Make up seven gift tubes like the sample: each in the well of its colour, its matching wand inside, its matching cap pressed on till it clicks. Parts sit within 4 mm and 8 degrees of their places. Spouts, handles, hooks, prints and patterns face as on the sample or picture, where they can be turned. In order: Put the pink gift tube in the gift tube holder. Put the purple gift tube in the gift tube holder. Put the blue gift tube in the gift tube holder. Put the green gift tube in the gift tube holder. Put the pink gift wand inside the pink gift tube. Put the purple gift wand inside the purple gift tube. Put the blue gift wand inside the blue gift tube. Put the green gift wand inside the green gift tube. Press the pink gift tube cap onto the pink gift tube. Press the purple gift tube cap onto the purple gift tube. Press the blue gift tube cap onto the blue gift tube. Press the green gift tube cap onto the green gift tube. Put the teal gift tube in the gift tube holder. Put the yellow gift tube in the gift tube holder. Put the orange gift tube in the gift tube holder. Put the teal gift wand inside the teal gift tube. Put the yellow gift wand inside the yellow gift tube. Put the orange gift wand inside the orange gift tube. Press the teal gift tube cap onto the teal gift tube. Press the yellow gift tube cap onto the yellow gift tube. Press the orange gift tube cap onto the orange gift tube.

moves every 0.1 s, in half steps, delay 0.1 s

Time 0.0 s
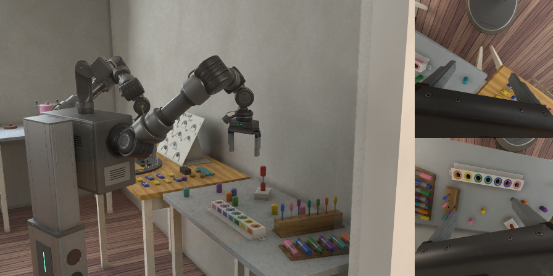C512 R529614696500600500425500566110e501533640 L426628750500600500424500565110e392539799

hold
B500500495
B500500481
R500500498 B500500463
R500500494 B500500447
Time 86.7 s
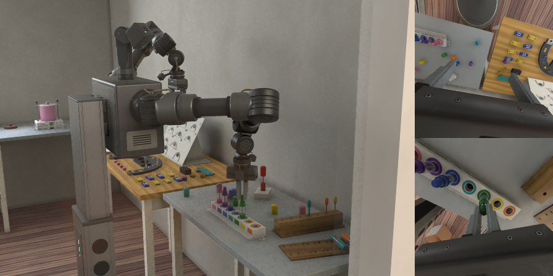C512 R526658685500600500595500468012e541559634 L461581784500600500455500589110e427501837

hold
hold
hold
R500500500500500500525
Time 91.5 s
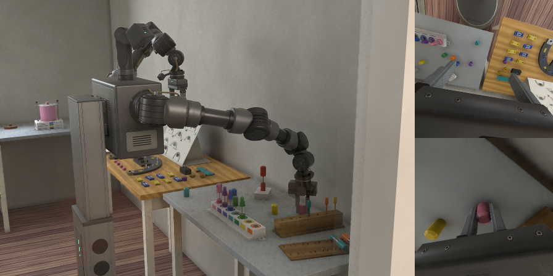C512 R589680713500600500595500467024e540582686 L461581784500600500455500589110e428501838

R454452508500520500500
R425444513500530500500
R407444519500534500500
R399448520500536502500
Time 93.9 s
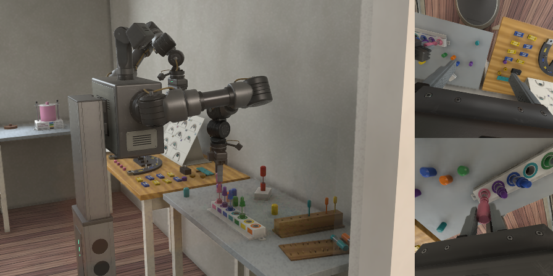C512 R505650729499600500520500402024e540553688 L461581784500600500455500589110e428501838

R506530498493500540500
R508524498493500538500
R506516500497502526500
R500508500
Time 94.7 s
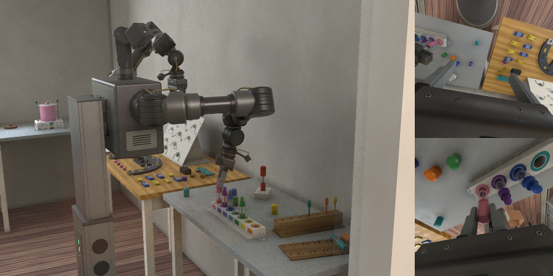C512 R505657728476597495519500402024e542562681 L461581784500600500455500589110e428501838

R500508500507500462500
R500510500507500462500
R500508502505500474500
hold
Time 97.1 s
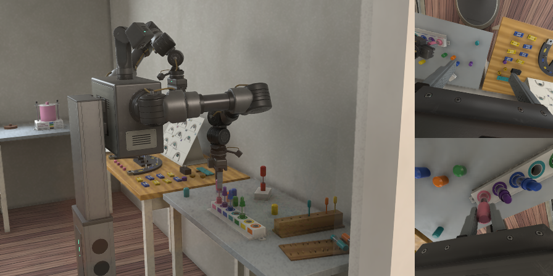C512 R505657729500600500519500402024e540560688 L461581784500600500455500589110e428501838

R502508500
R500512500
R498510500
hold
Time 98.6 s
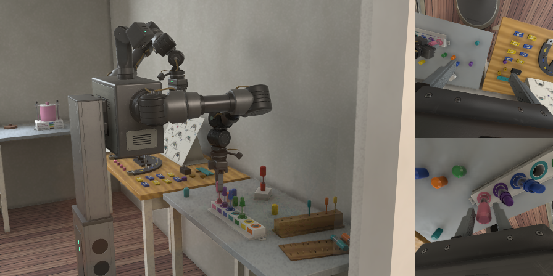C512 R505659729499600500519500402037e540561688 L461581784500600500455500589110e428501838

R500478498
R500458502500502500500
R500440508500506500500
R499438530502512504500
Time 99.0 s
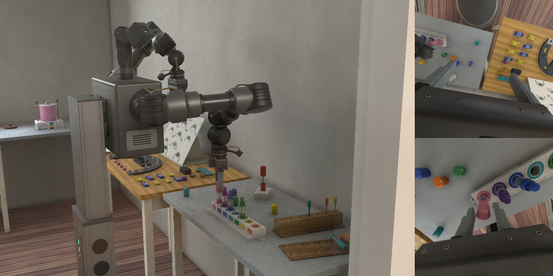C512 R505654729499600500518500402037e540556688 L461581784500600500455500589110e428501838

R500454562504522506500
R501478592506530510500e484490541
R502500608506534510500e480506557
R502516612504536512500
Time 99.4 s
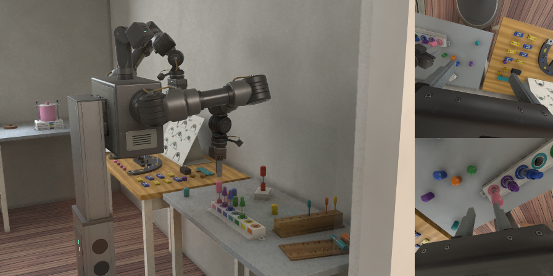C512 R505646739496600503506503400037e539552691 L461581784500600500455500589110e428501838

R500526612504536512500
R500532610504536512500
R500538608504534510500
R500546604504534512500
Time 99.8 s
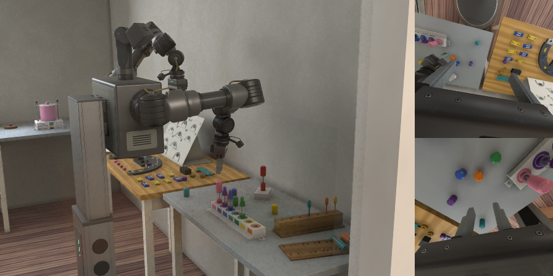C512 R505650761489599506481504402037e534558704 L461581784500600500455500589110e428501838

R500550602504534512500
R502558596502536512500
R501564588502534512500
R502564566502528510500
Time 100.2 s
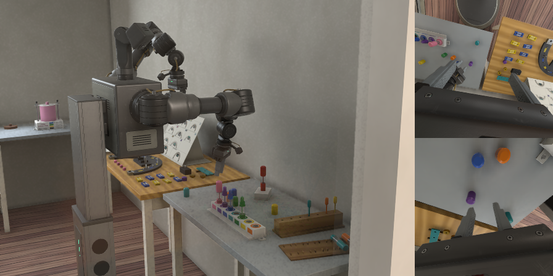C512 R505660781482598511459502409037e526569717 L461581784500600500455500589110e428501837

R501552540502520506500
R499534516502512504500
R500516504
R500506500500502500500
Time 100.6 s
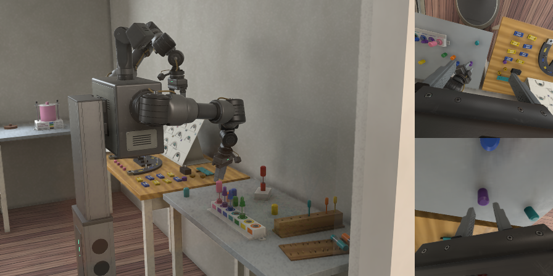C512 R505670790478597514446500416037e519579724 L461581784500600500455500589110e428501838

R500500500
hold
R500504500
R502524498
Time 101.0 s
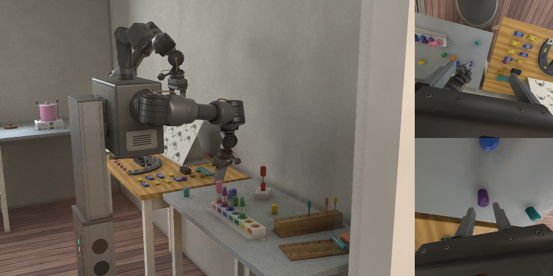C512 R505671790478597514445500417037e519579724 L461581784500600500455500589110e428501838

R502548498
R500554498
R500546498
R500526500
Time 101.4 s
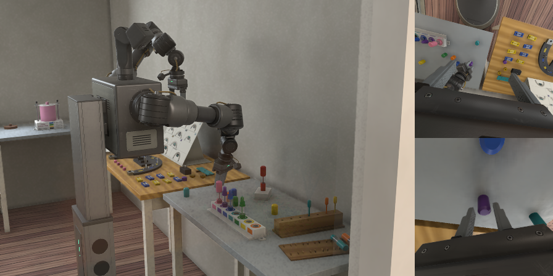C512 R505678790478597514445500416037e517584725 L461581784500600500455500589110e428501838

R500510500
hold
hold
R500500500500500500462
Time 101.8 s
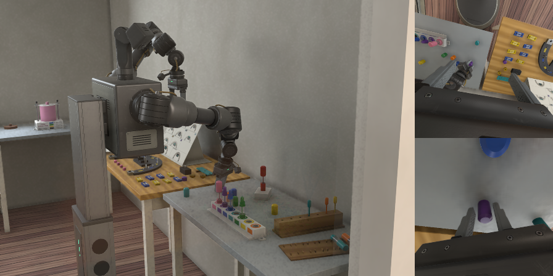C512 R505681790478597514445500417037e516586725 L461581784500600500455500589110e428501838

hold
hold
hold
hold
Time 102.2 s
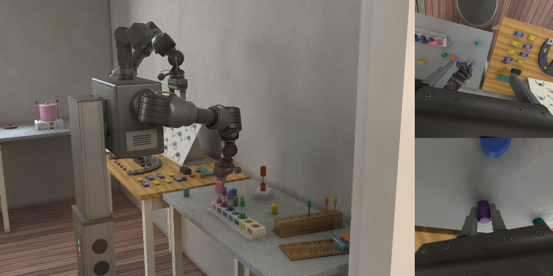C512 R505681790478597514445500417024e516586725 L461581784500600500455500589110e428501838

hold
R500490498
R500474498
R500450488e527460481
R501426470e545444462
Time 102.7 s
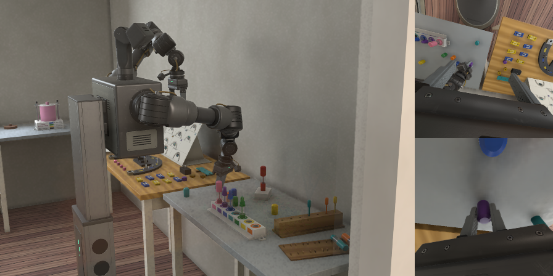C512 R505677789479597514445500417024e518583724 L461581784500600500455500589110e428501838

R504414446e560440438
R505416424e565446420
R505426408e563450410
R506436398
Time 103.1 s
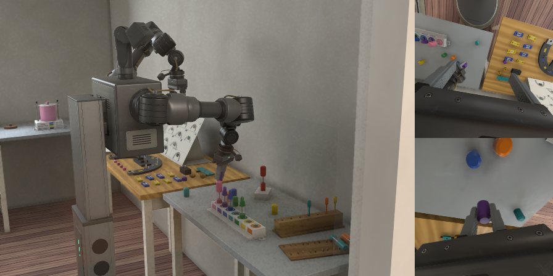C512 R506661777479597515445501417024e530572710 L461581784500600500455500589110e428501838

R504446392
R504454390
R506460388
R506466384
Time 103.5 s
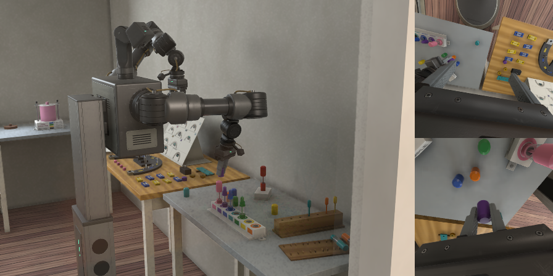C512 R507652758479597515445501417024e538567695 L461581784500600500455500589110e428501838

R506472382e528474391
R504478382
R504486382
R504496384
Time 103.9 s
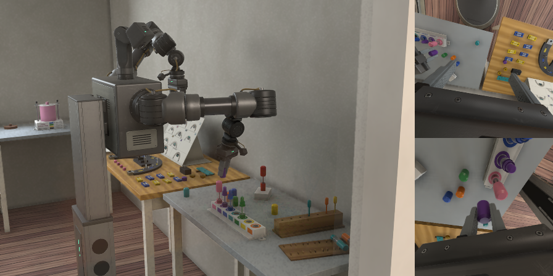C512 R509646733479597515445501417024e544562668 L461581784500600500455500589110e428501838

R506510404
R504520434
R501522468
hold
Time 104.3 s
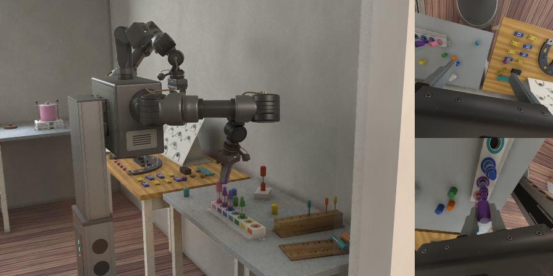C512 R510649719478597514445500417024e544564654 L461581783500600500455500589110e428501838

R500504500
hold
hold
R502512496510500512500
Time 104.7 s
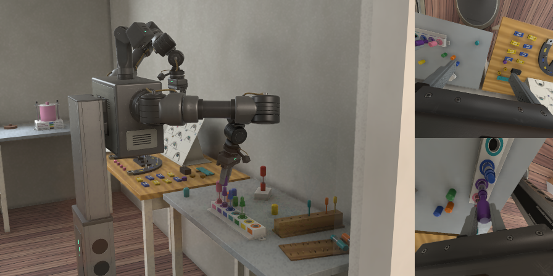C512 R510650719478597514445500416024e544565654 L461581784500600500455500589110e428501838

R504524496517500527500
R506530494523500535500
R508524494523500531500
R506516496515502521500
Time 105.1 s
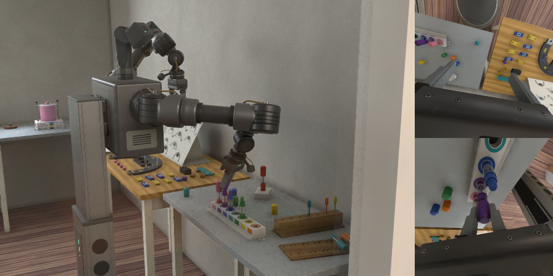C512 R511654718460588525445500416024e542573642 L461581784500600500455500589110e428501838

R500508500
R494502506
R490500508498500496500
R490504508491500486500
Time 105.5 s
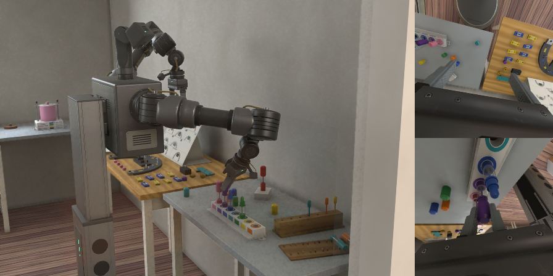C512 R510656718458586528445500417024e542575640 L461581784500600500455500589110e428501838

R494508504483500475500e512480550
R498512500479500469500e513474569
R502510500479498467500
R500506500485498477500
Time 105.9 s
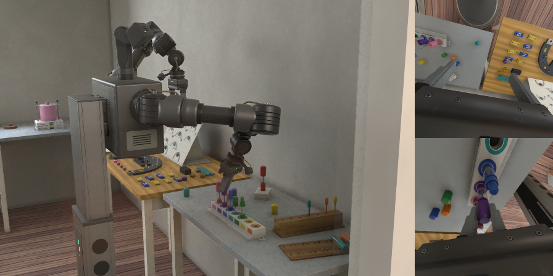C512 R509657718472594519445500417024e543572648 L461581784500600500455500589110e428501838

hold
hold
hold
hold
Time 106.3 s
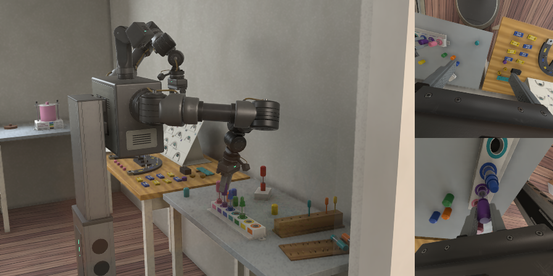C512 R510658719479597514445500416024e544570655 L461581784500600500455500589110e428501838

hold
R500510502
R500520502
R498526500
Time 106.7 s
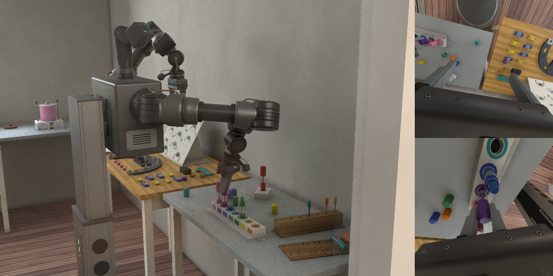C512 R510659719479597514445500416024e544571655 L461581784500600500455500589110e428501838

R498530498
R498530500
R498526500
R500508500
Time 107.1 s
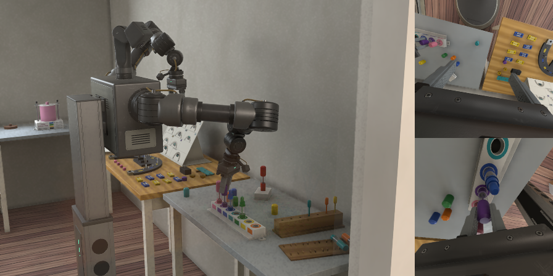C512 R510659719479597514445500416024e544571655 L460581784500600500455500589110e429501838

R502490498
R502486498
hold
hold
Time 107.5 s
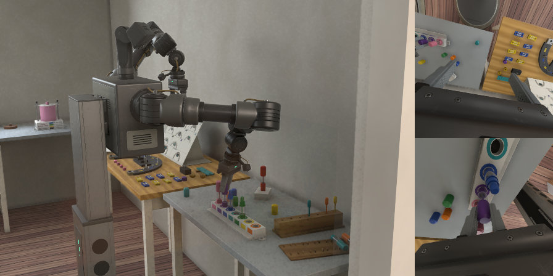C512 R510658718478597514445499416024e544571655 L461581784500600500455500589110e428501838

R498496500
hold
hold
hold
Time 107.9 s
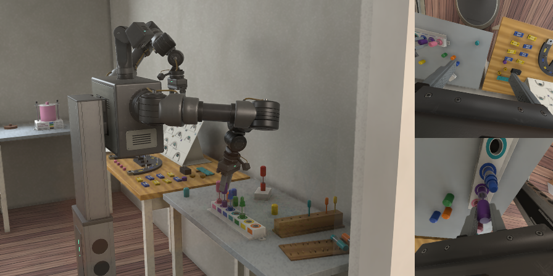C512 R510657718479597514445500416024e544570655 L461581784500600500455500589110e428501838

R500500500
hold
R500504500
R500512500
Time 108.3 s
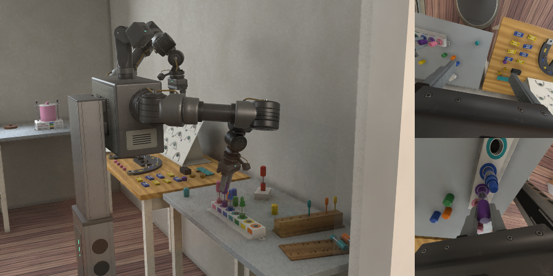C512 R510657718479597514445500416024e544570655 L461581784500600500455500589110e428501838

R500514500
hold
hold
R500500500500500500513
hold
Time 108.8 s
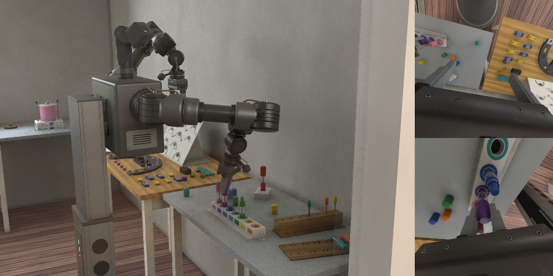C512 R510659718478597514445500416024e544571655 L461581784500600500455500589110e428501838

R500500500
hold
hold
R498490500
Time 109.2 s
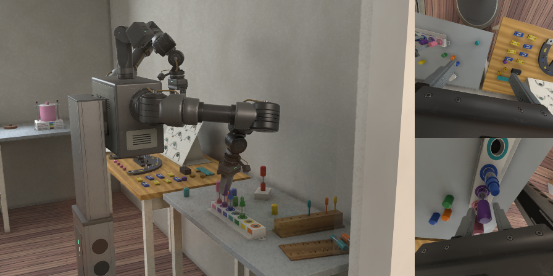C512 R510659718478597514445500416037e544571655 L461581784500600500455500589110e428501838

R500476500
R502450504500500498500
R502426508498500496500
R507416528496500494500e503428534
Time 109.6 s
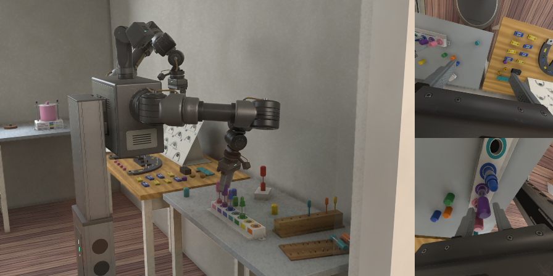C512 R510653719479597514445500416037e544565655 L461581784500600500455500589110e428501838

R514428557494500492500e499432568
R519458585492500490500e496452600
R522486603492500490500e490476618
R526514607492500490500e486496620
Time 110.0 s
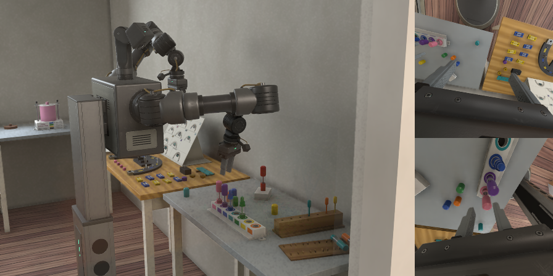C512 R512641728484598511445500416037e544556666 L461581784500600500455500589110e428501838

R526530603492500490500
R524542597494500490500
R523552593494500490500
R523562587494500488500
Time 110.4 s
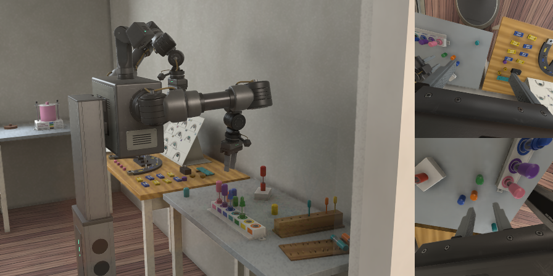C512 R518647751491599505445499416037e538559694 L461581784500600500455500589110e428501838

R521572585494500488500
R517582573494500490500
R516588559496500492500
R511578536498500492500
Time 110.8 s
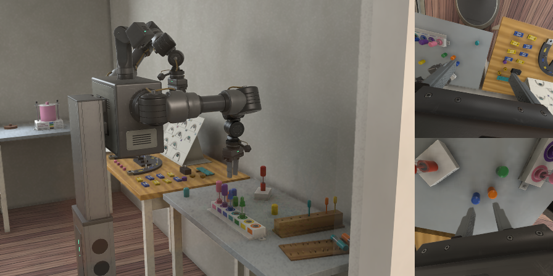C512 R521660766497600501445499416037e529568712 L461581784500600500455500589110e428501838

R507562518
R504536506
hold
hold
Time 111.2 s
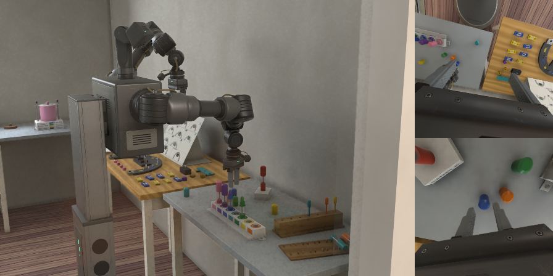C512 R522671770500600500445500416037e526574716 L461581784500600500455500589110e428501838

R500502498
hold
R500506498
R500526498
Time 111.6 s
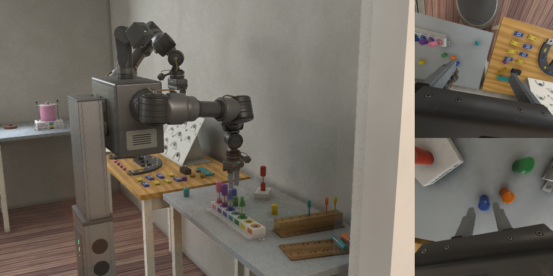C512 R522671770500600500445500416037e526574716 L461581784500600500455500589110e428501838

R500548498
R500556498
R502544500e490524508
R500524500
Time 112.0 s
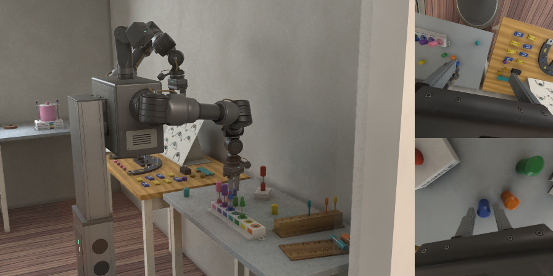C512 R522679770500600500445500416037e525579716 L461581784500600500455500589110e428501838

R500508500500500500500
hold
hold
R500500498500500500463
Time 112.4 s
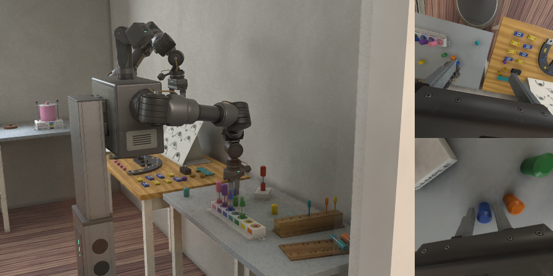C512 R522682770500600500445500416037e524581717 L461581784500600500455500589110e428501838

hold
hold
hold
hold
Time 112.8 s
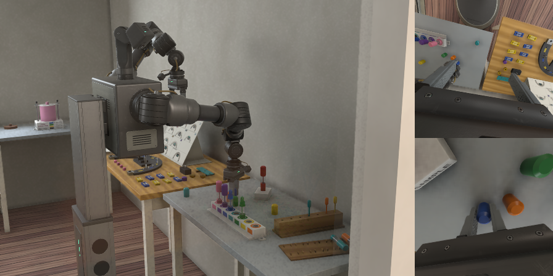C512 R523682770500600500445500417025e524581717 L461581784500600500455500589110e428501838

R500488500
R500472498
R497450480
R494428456
R491420428
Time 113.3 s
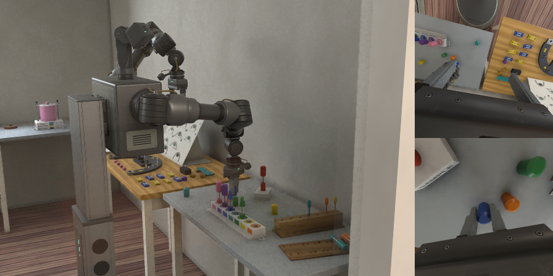C512 R522675768500600500445500416025e528575712 L461581784500600500455500589110e428501838

R491420412
R490430400e547446412
R488434393e541446407
R486442391e533452407
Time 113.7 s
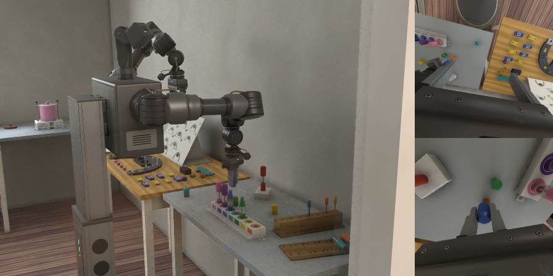C512 R521660750501600501445501417025e538564696 L461581784500600500455500589110e428501838

R486446389e528452407
R488454387e519442411
R486458385e513444410
R486472385e512462402
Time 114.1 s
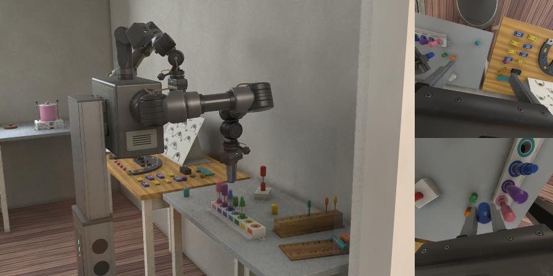C512 R519651732501600501445501416025e542556682 L461581784500600500455500589110e428501838

R486482385
R489502408
R492518442
R495522474
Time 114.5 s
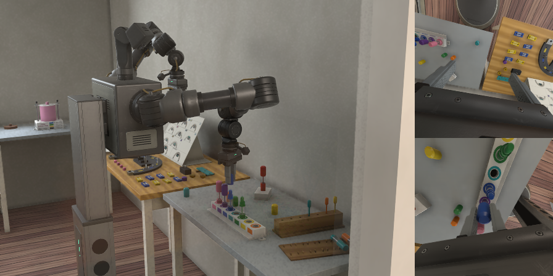C512 R516648709500600501445501416025e544553662 L461581784500600500455500589110e428501838

hold
hold
R500500500
hold
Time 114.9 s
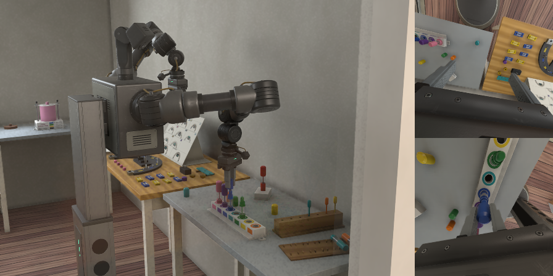C512 R516650707500600500445500416025e544554661 L461581784500600500455500589110e428501838

R500504498502500504500
R502514498509500514500
R504524498517500527500
R506528494523500533500
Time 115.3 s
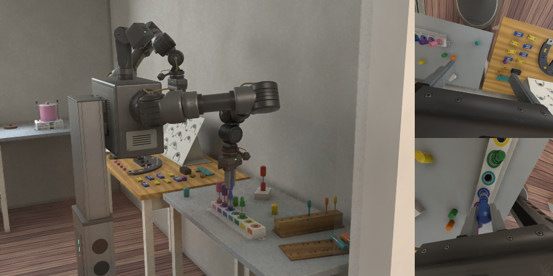C512 R516651707496600502445500416025e544556658 L461581784500600500455500589110e428501838

R506524494523500531500
R504516496515500519500
hold
R494502508
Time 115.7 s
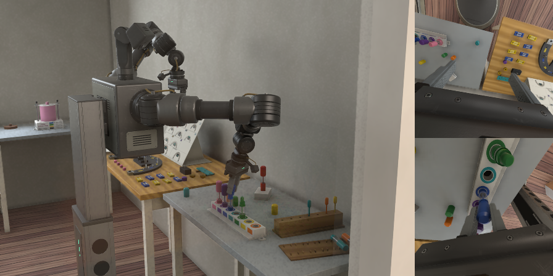C512 R517656706477596515445500416025e543564641 L461581783500600500455500589110e428501838

R490500510496500498500
R490504506489500486500
R494508502483500475500
R498510500479500467500e510482598
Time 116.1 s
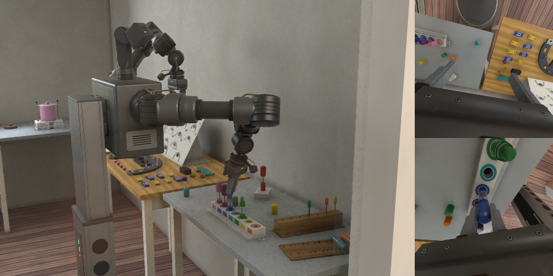C512 R515657707482598511445500416025e544563648 L461581784500600500455500589110e428501838

R502510500479500467500e506484604
R504504500485500477500e503488570
R502502500
hold
